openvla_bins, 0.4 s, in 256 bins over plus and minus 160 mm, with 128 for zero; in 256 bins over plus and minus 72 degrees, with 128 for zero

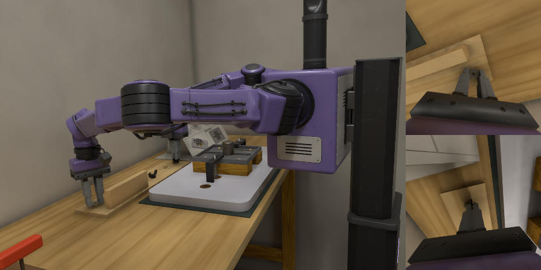R -103 80 1268, 5 98 19, 89 4 -45, 3. L -300 179 914, 6 98 20, -81 16 -57, 21. Base. Camera 363, -6 -98 -20

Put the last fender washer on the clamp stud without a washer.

172 86 120 127 102 123 0 152 69 129 128 128 128 1 128 128 128
